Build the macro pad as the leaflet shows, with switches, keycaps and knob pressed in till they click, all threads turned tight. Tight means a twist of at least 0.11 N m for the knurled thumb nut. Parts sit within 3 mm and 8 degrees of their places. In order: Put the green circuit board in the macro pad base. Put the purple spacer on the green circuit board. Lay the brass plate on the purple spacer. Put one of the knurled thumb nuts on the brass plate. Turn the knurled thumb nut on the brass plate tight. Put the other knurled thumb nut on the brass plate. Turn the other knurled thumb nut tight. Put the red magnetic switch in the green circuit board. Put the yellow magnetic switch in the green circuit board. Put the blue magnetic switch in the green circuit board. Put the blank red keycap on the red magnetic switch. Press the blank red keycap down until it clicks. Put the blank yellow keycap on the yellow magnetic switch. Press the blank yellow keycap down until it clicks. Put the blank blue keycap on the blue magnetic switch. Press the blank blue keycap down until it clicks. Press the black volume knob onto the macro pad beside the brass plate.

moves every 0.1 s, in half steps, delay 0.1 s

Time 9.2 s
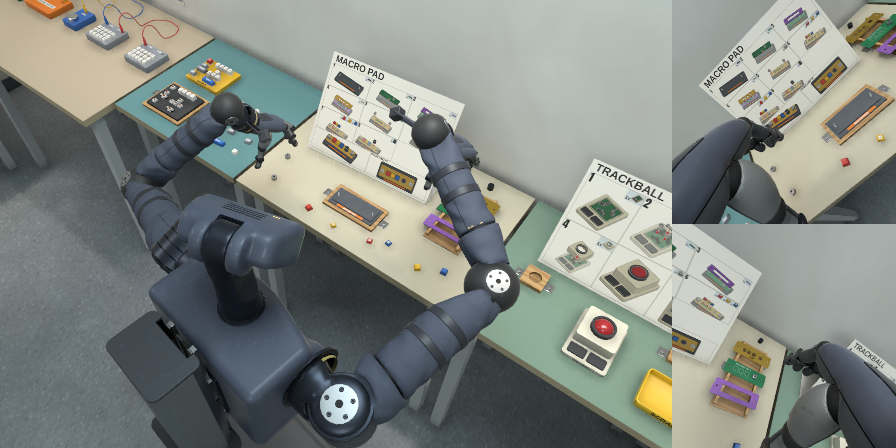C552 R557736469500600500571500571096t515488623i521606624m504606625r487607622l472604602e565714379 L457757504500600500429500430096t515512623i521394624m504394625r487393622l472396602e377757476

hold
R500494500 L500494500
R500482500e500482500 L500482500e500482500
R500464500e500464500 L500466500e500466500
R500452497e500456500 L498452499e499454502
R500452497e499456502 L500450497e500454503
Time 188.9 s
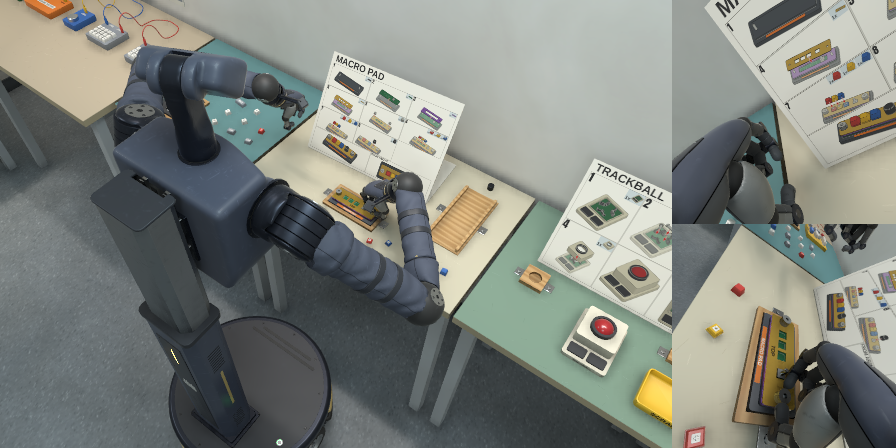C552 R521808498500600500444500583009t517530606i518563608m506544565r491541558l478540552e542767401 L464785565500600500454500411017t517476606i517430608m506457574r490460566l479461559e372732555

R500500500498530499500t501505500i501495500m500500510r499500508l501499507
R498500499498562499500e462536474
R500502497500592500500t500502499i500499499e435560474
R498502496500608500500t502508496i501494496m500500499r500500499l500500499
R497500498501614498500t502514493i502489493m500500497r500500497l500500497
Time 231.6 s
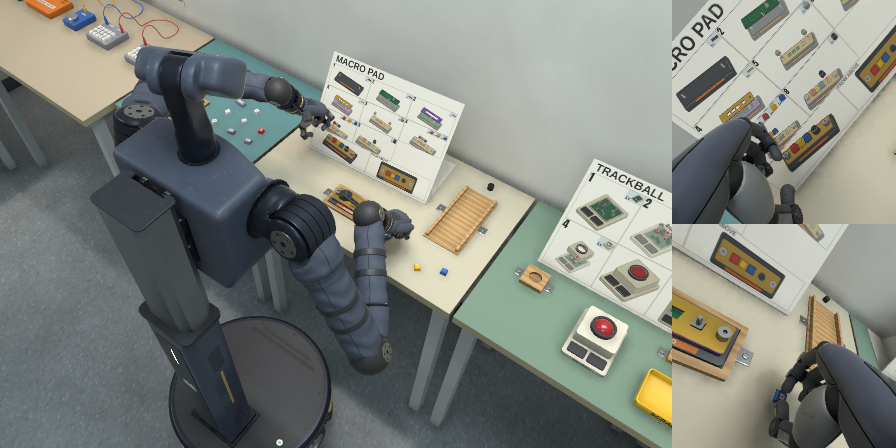C552 R531804474501600500574499567003t518533607i518558608m507544563r490541557l478541551e514783380 L480785553500600500421500439017t517476606i517431607m506457574r490460566l479461559e381732556

R479472532500496500500r500502499
R467484548500494500500
R457496562499490502500
R450500575500488500500
R445500581500488500500
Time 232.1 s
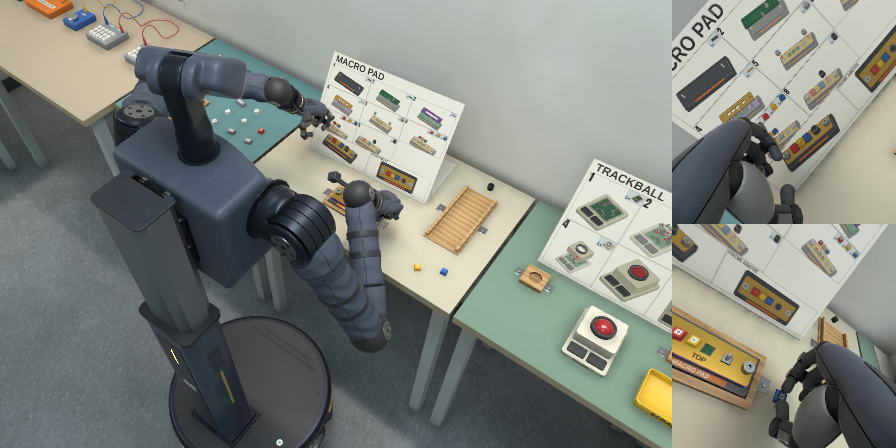C552 R522799488501600500569500573003t518533607i518558608m507545563r490543556l478542551e514788400 L480785553500600500421500439017t517476606i517431607m506457574r490460566l479461559e381732556

R447500575500490500500
R454502566500492500500e489506566
R466512550500494500500
R478522533502494501500
R488530516
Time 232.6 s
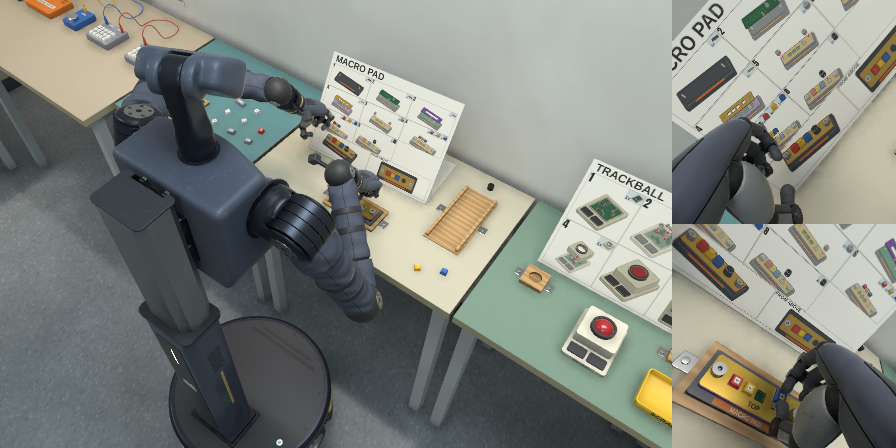C552 R511801504501600499564500577003t518533607i518558608m507545563r490543556l478542551e511790415 L480785553500600500421500439017t517476606i517431607m506457574r490460566l479461559e381732556

R495530506
R499520502
hold
R501500498
hold
hold
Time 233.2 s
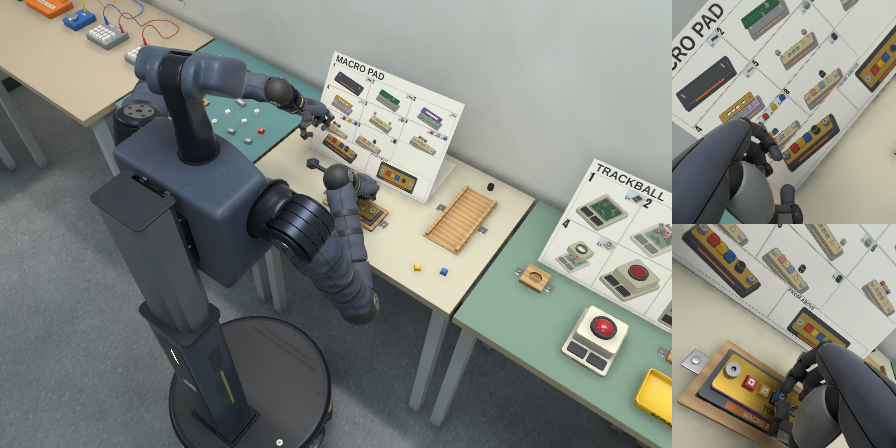C552 R510806505500600500563500578003t518533607i518558608m507545563r490543556l478542551e509791414 L480785553500600500421500439017t517476606i517431607m506457574r490460566l479461559e381732556

hold
R500502500
R500506500
R500508500
R500506500
R499504502
R496502502
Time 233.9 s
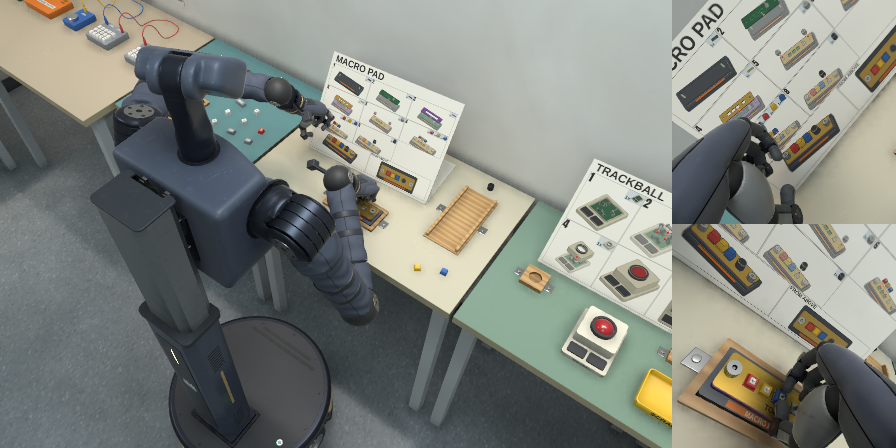C552 R510807505500600500563500578003t518533607i518558608m507545563r490543556l478542551e509791413 L480785553500600500421500439017t517476606i517431607m506457574r490460566l479461559e381732556

R500500500
R504502495
R502502497
R500502500
R499502502
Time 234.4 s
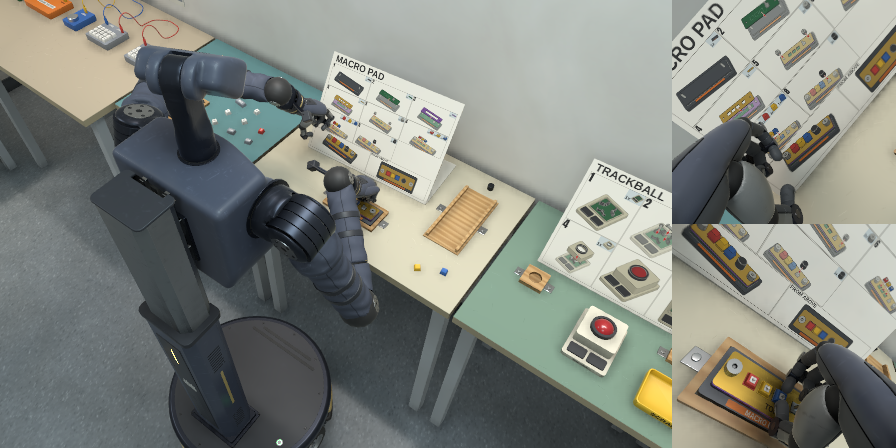C552 R510807505500600500563500578003t518533607i518558608m507545563r490543556l478542551e509791413 L480785553500600500421500439017t517476606i517431607m506457574r490460566l479461559e381732556

R500504500
R500502500
hold
hold
R500502500t501508495i502490494
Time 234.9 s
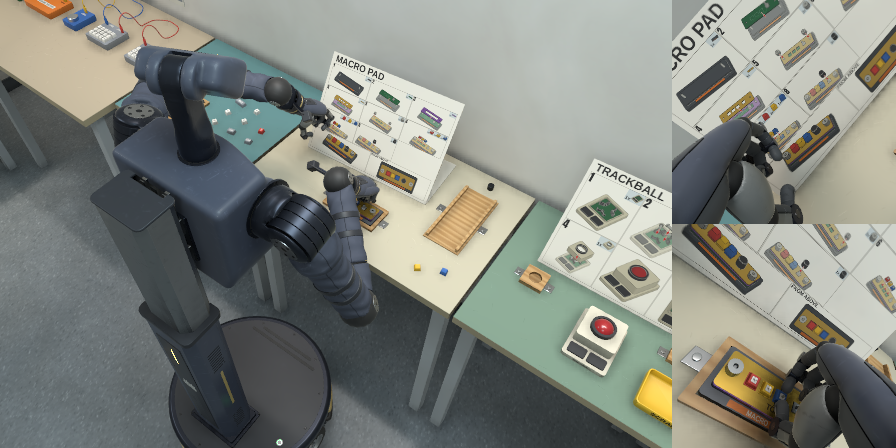C552 R510808505500600500563500578003t518533607i518558608m507545563r490543556l478542551e509791413 L480785553500600500421500439017t517476606i517431607m506457574r490460566l479461559e381732556

R500506500t501510495i502489494
R500508500i502489493
R500508500
R500510500
R500512500
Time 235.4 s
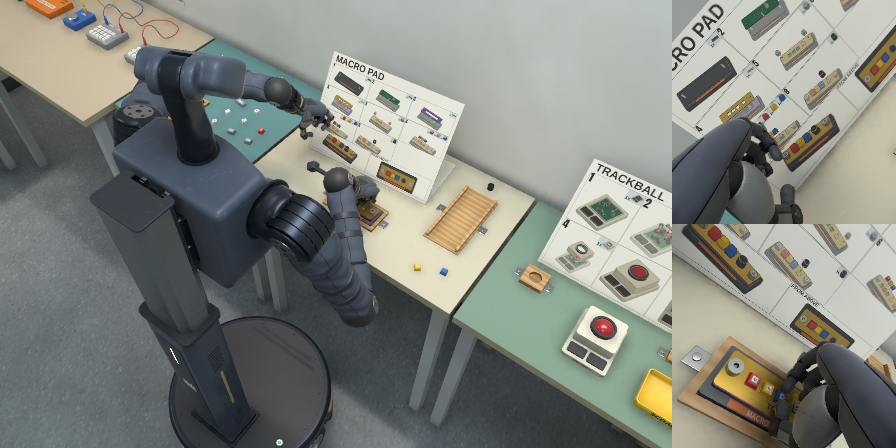C552 R510808505500600501563499578003t518533607i518558608m507545563r490543556l478542551e509791413 L480785553500600500421500439017t517476606i517431607m506457574r490460566l479461559e381732556

hold
hold
R500508500t500505498i501494497 L501502496
R500504500t500500501i500499500 L501504488
R500498500t500498500i500501500 L499506484
R500492500t500497500i500503500 L499504484
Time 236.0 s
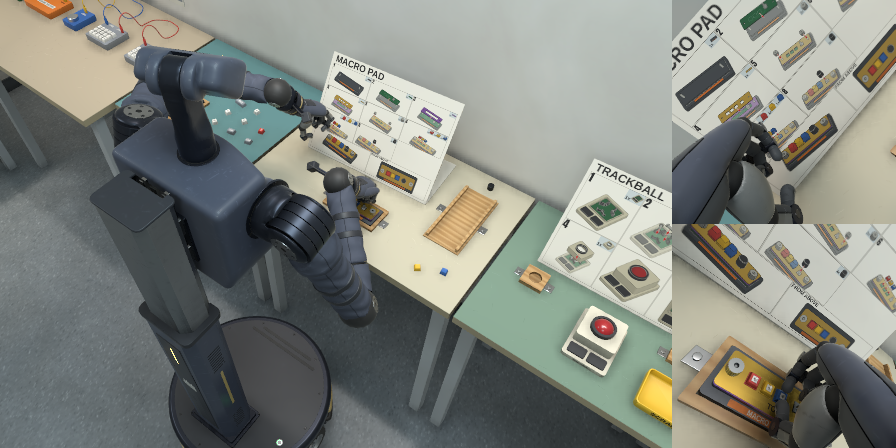C552 R510808505500600500563500578003t518533607i518558608m507545563r490543556l478542551e508791413 L480786551500600500421500439017t517476606i517431607m506457574r490460566l479461559e382733556

R501470498t500495500i499505500 L499504484
R505452494500498500500t499491502i498511500m500499505r500499502l500499501 L499504484
R515452479500494500500t500494501i499509500m500499506r500498506l500498505 L497504483
R530464460500488500500t499497499m500500507r500498504l500499504 L498504479500502500500
R548482438500480500500m500500506r500498507l501499506 L497512453500510500500
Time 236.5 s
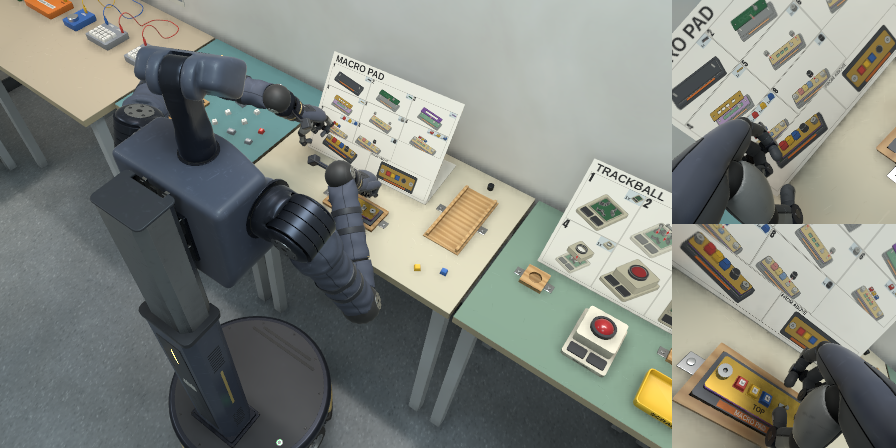C552 R512800503500600500561500579016t517524608i517568608m507544567r490542558l478540552e511790414 L480787547500600500421500439017t517476606i517431607m506457574r490460566l479461559e382734556

R564494420500472500500m500500505 L494518426500520500500
R570498408500464500500r500499504l501499504 L494518424500540500500e493502500
R573500405500460500500r500500502l500500502 L496516438500560500500
R574500403499460502500m500500501 L495514449500568500500
R574500406499462502500 L495512456500568500500
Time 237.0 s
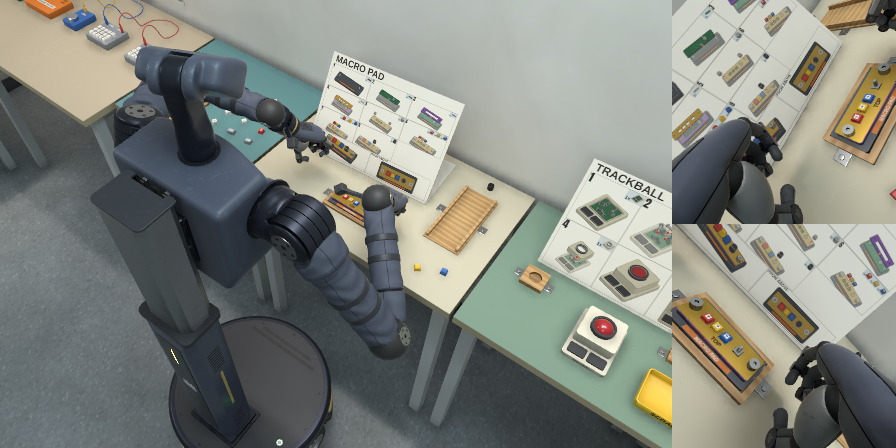C552 R529798481501600500536500593017t517525606i517569608m507544573r490540565l479539559e526777383 L479791531500600500406500465017t517476606i517431607m506457574r490460566l479461559e381735555

R570498412500466500500 L495510459500568500500
R564500420500470500500 L497510460498568499500
R550510435500476500500 L497510460498568499500
R537524453500484500500 L497512460500568500500
R523538472500492500500 L498512456500568500500
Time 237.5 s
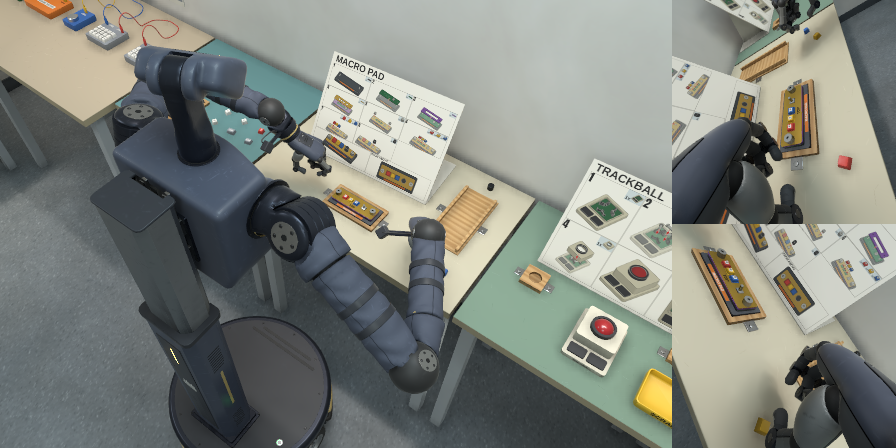C552 R546798459501600500507500600017t517525606i517569608m507544574r490540566l478539559e532749356 L477794519500600500404500529017t517476606i517431607m506457574r490460566l479461559e382730557

R508544489 L496514455500566500500e540494502
R500530497 L496524455500566500500
R500510500 L495536459500562500500
L497544473500542500500
L498544489500518500500
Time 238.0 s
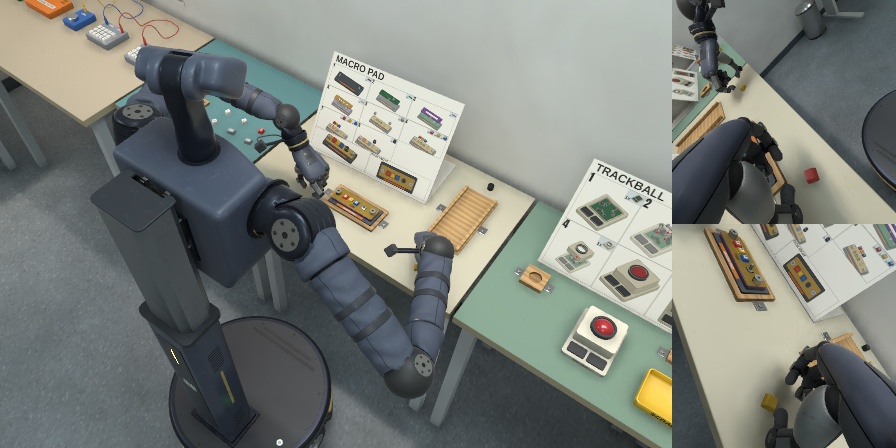C552 R549806455501600500503500600017t517525606i517569608m507544574r490540566l478539559e530749355 L476800507500600500439500579017t517476606i517431607m506457574r490460566l479461559e393731557

L498530496500506500500
hold
hold
hold
L500514503t500499500i500501500
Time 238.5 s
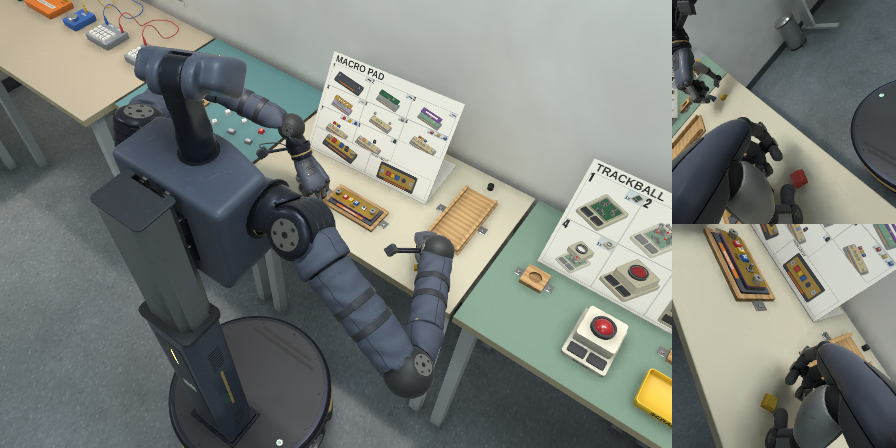C552 R549806455501600500503500600017t517525606i517569608m507544574r490540566l478539559e530749355 L476806506500600500446500584017t517476606i517431607m506457574r490460566l479461559e395736555

L500530503500498500500t501496499i501504499m500500499r500499499l500500499
L500534500t500498500i500501500m500500501r499500500l501500500
L500528500t501495499i501504499m500500499r500500498l500500499
L500518497t500501501i500499501m500500501r500500501l500500501
L500506500
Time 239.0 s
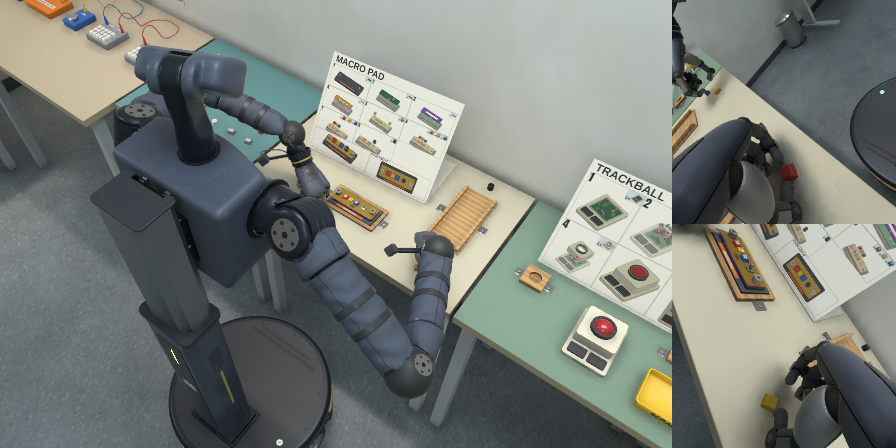C552 R549806455501600500503500600017t517525606i517569608m507544574r490540566l478539559e530749355 L476813506500600500445500584012t517472606i518434607m506457573r490460565l479461559e396739554

hold
Lt500501500
Lt500496500i500504500
Lt500495500i500505500
Li500505500
Li500505500
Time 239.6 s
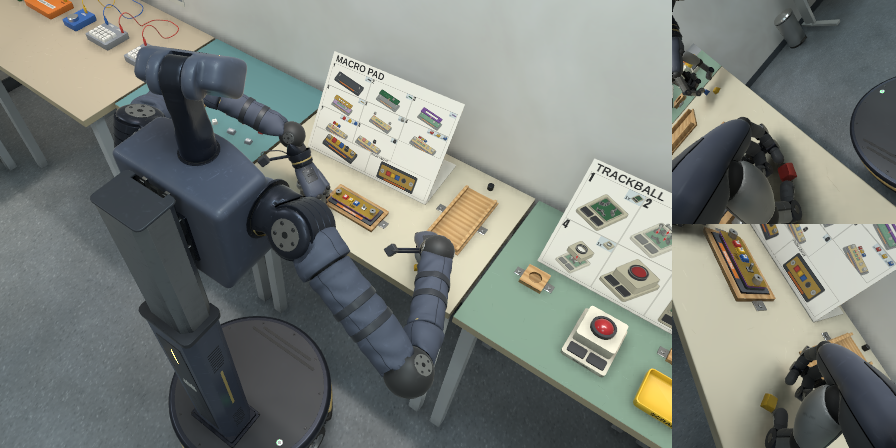C552 R549806455501600500503500600017t517525606i517569608m507544574r490540566l478539559e530749355 L476814506500600500445500584010t517471607i518435608m506457574r490460566l479461560e396740554

Lt500499500i500505500
Lt501498500i501505500
Lt501497500i501505500
Lt500499498i500502498r500500499
Lt500495496i501505496m500500497r500500497l500499498
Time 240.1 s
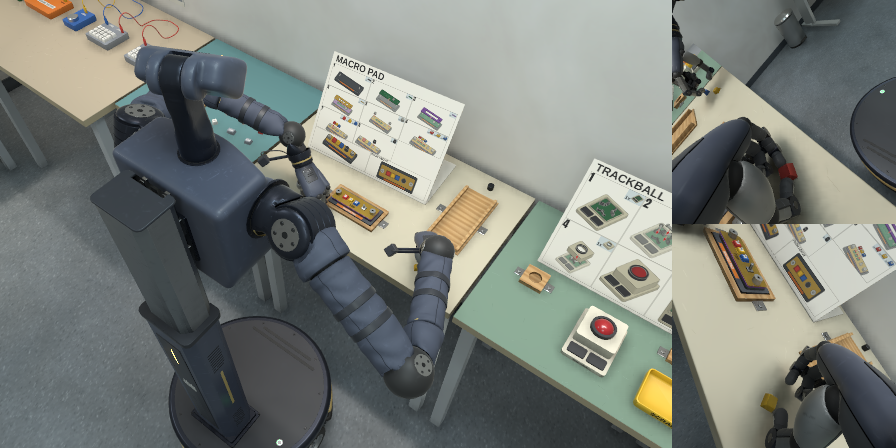C552 R549806455501600500503500600017t517525606i517569608m507544574r490540566l478539559e530749355 L476814506500600500445500584005t518469607i518441609m507457574r490460566l479461560e396740554

Lt501491495i502508494l501500497
Li502509495m500500497r500500497l501499497
L500498500i502511495m500500497r500500497l501499497
L500494500t500491496m500500497r500500497
L500488500m500500497r500500497l500500498e502488504
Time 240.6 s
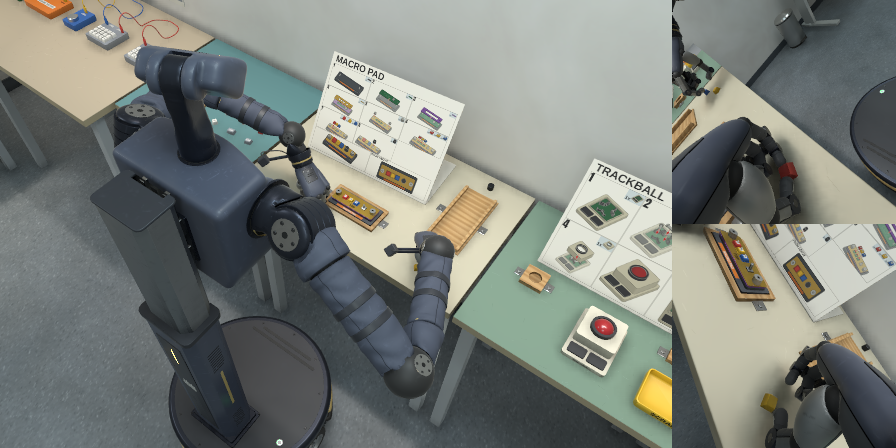C552 R549806455501600500503500600017t517525606i517569608m507544574r490540566l478539559e530749355 L476814506500600500445500584005t518468607i519440608m507457571r490460562l479460556e396740554

L500482500t500491495m500500497r500500497l500500498
L498478499
L498478499m500500497r500499497l500499498
L500486500
hold
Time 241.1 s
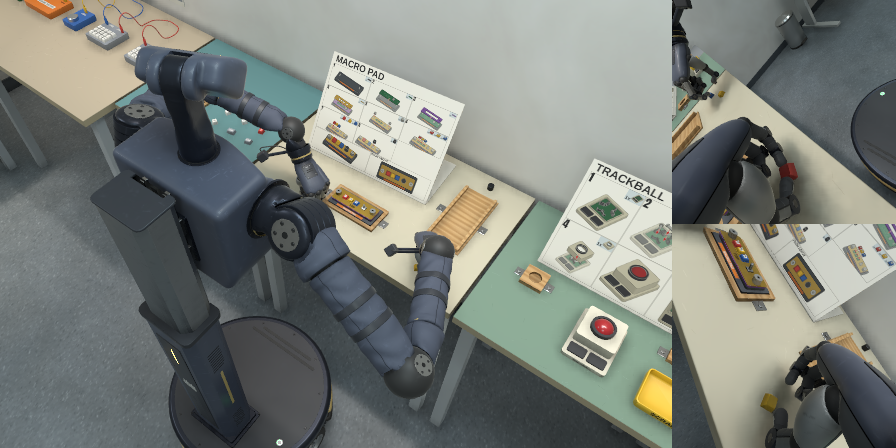C552 R549806455501600500503500600017t517525606i517569608m507544574r490540566l478539559e530749355 L476808506500600500445500584005t518468607i519440609m507457566r490459558l479459553e395736555

Lm500499498r499499499l500499498
hold
L500496500
L500478500500498500500i501511494m500499499r500499499
L504462501500492500500
L512460504500470500500
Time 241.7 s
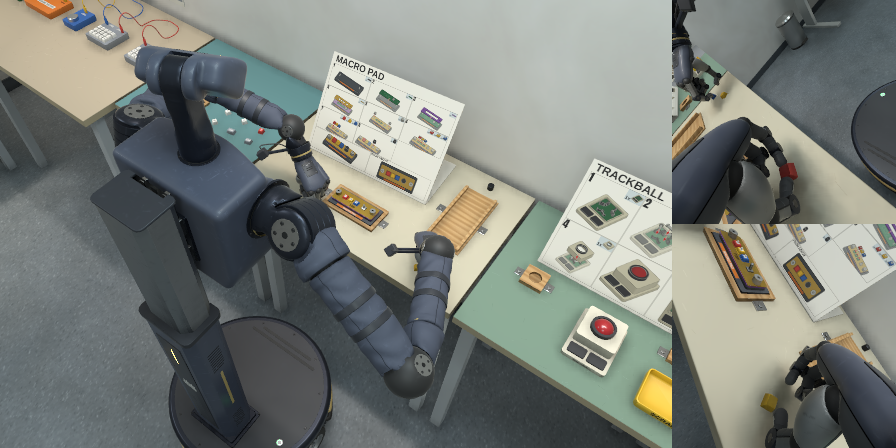C552 R549806455501600500503500600017t517525606i517569608m507544574r490540566l478539559e530749355 L476806506500600500445500583005t518468607i519440609m507455563r490458556l478458551e395735555

L520468507500450500500
L525478506500440500500
L527488507500438500500
L527496507500438500500
L525500506498436499500
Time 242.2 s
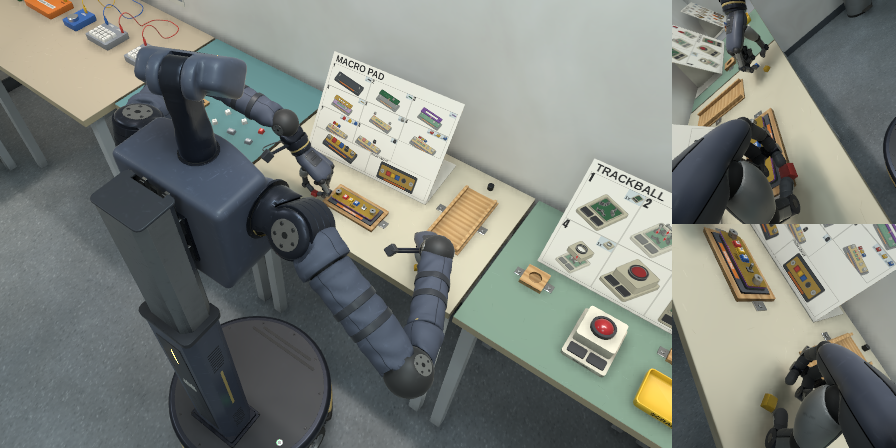C552 R549806455501600500503500600017t517525606i517569608m507544574r490540566l478539559e530749355 L482799508500600500414500552006t518468607i518440609m507455563r490457556l478458551e393731556

L525500506498436499500
L525500506500438500500e521540485
L525500506500438500500
L527500507500436500500
L526500509500436500500
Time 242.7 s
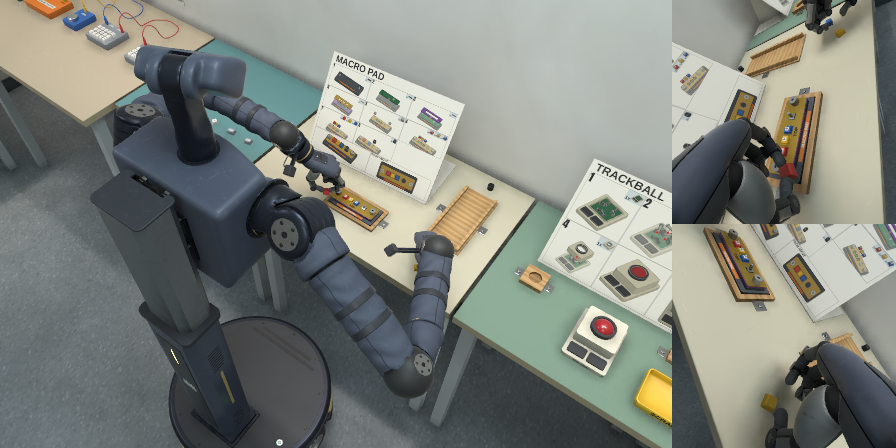C552 R549806455501600500503500600017t517525606i517569608m507544574r490540566l478539559e530749355 L489799509500600499400500495006t518468607i518440609m507455563r490457556l478458551e397742553

L526500509502438501500
L527500507502438501500e559530474
L528502506500438500500e564526470
L530508507500440500500e563528465
L527516507502444501500e558528461
